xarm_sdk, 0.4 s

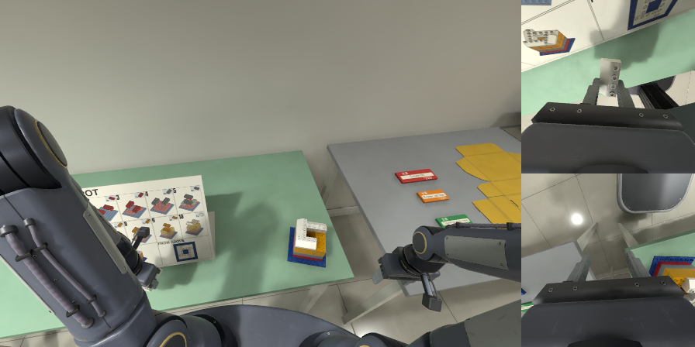R 278 -323 114, 0 0 -100, -5 100 0, 66. L 214 352 70, 1 0 -100, -14 -99 0, 31. Base. Camera 50 8 759, 67 7 -74, 10 -99 0
right.set_servo_cartesian([278.4, -323.0, 114.2, -180.0, 0.2, -177.4])
right.set_gripper_position(513)
left.set_servo_cartesian([214.1, 352.2, 69.7, 180.0, -0.4, -8.1])
left.set_gripper_position(237)
base.move(0.0, 0.0, 0.0)

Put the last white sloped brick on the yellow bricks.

right.set_servo_cartesian([278.2, -323.2, 114.3, -180.1, 0.2, -177.4])
left.set_servo_cartesian([247.8, 282.7, 101.4, 179.9, -0.1, -33.2])
left.set_gripper_position(0)
base.move(-0.1, 0.0, 0.0)
